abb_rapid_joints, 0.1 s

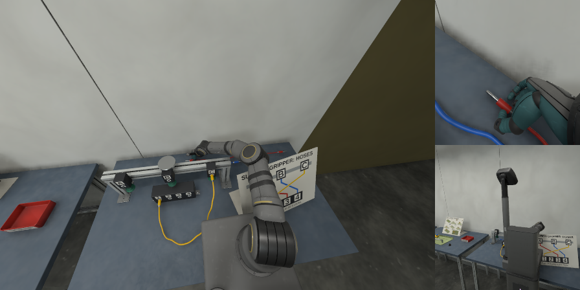R joints 15 84 53 71 101 -27 -122, 586 227 2, -22 34 -91, 97 11 -20, 15, tips 14 20 91, 14 58 91, 5 37 62. Torso joints 593. Base. Head -9 49. Camera 18 147 783, 65 -10 -75, -15 -99 0
MoveAbsJ [14.7,83.6,53.1,70.6,101.2,-26.8,-121.8], vmax, fine, tool0;
g_MoveTo 14.9;
Set_thumb [14.2,20.2,90.6];
Set_index [14.1,58.5,91.4];
Set_middle [5.4,36.8,62.3];
Set_torso [592.9];
Set_base [0.0,0.0,0.0];
Set_head [-8.6,48.7];

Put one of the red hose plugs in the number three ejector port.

MoveAbsJ [14.2,83.9,52.5,70.5,100.7,-26.3,-121.1], vmax, fine, tool0;
g_MoveTo 14.6;
Set_thumb [14.2,20.3,90.7];
Set_index [13.7,58.3,91.5];
Set_middle [5.4,36.8,62.4];
Set_base [0.2,-0.1,0.0];
